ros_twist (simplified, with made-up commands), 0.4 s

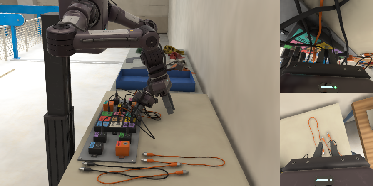R 443 -418 251, 37 -6 -93, -17 -99 0, 25. L 276 8 53, -50 -51 -70, 71 -70 0, 13. Base. Camera 385 -1541 670, -5 95 -31, 100 6 2

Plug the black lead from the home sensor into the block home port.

right_twist: {linear: {x: -0.001, y: 0.000, z: 0.001}, angular: {x: 0.00, y: 0.00, z: 0.00}}
right_gripper: {position: 0.025}
left_twist: {linear: {x: -0.001, y: 0.000, z: 0.000}, angular: {x: 0.00, y: 0.00, z: 0.00}}
left_gripper: {position: 0.028}
cmd_vel: {linear: {x: 0.000, y: 0.000}, angular: {z: 0.000}}
